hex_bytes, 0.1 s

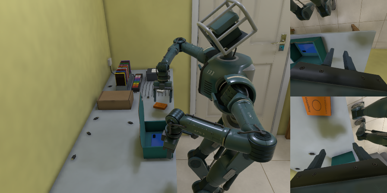R 57 751 1326, -6 97 -23, 98 1 -22, 87. L 59 723 807, -9 98 18, -39 13 -91, 30. Base. Camera 874, -3 48 88, 100 7 0

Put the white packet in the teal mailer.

90E7D67BB80A80B823367800800800800800800B93800800800
